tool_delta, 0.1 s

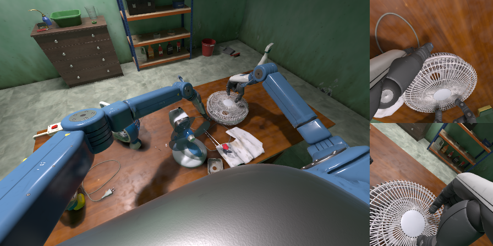R 310 653 767, 0 100 3, -46 -2 89, 34, tips 22 28 177, 22 105 178, 8 61 106, -14 57 94, -30 55 85. L 178 622 720, 88 12 45, 11 -99 5, 42, tips 79 -148 106, 38 -204 138, 6 -217 145, -25 -206 138, -56 -174 121. Camera 806, 0 77 64, 100 0 0

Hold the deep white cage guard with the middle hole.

R522499509501501500499t500501500i500500500m500500500r500500500l500500500 L500500500500500500499t499500500i500500500m500500501r500500500l500500500
